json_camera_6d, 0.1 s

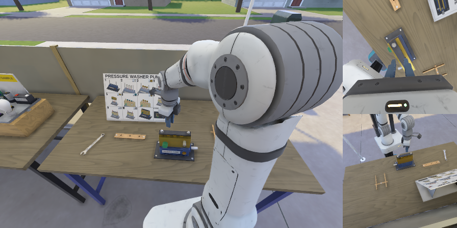R -7 41 649, 1 74 67, 47 -60 65, 22. Base. Camera 703, 0 -74 -67
{"arm": {"position": [-0.007, 0.041, 0.649], "rotation": [-0.883, -0.313, 0.350, 0.470, -0.598, 0.650], "gripper": 0.022}, "base": [0.000, 0.000, 0.000]}

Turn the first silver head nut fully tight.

{"arm": {"position": [-0.021, 0.044, 0.653], "rotation": [-0.999, -0.032, 0.042, 0.053, -0.676, 0.735], "gripper": 0.022}, "base": [0.000, 0.000, 0.000]}
